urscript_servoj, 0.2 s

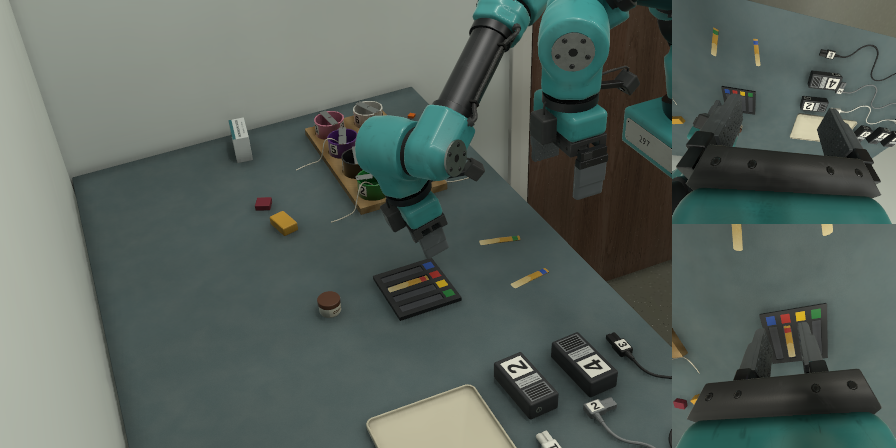R joints -24 66 62 -12 75 32, 698 41 883, -27 0 -96, 0 100 0, 35. L joints -18 24 110 -24 55 33, 554 182 1048, 0 0 -100, 0 100 0, 94. Camera 1116 1032 1712, -22 -78 -59, -94 34 -10
servoj([-0.4268, 1.1516, 1.0900, -0.2010, 1.3045, 0.5655]) # right
rq_move(161) # right
servoj([-0.3112, 0.4134, 1.9259, -0.4107, 0.9552, 0.5762]) # left
rq_move(0) # left

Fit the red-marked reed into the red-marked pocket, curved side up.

servoj([-0.4371, 1.1214, 1.1063, -0.1955, 1.3211, 0.5705]) # right
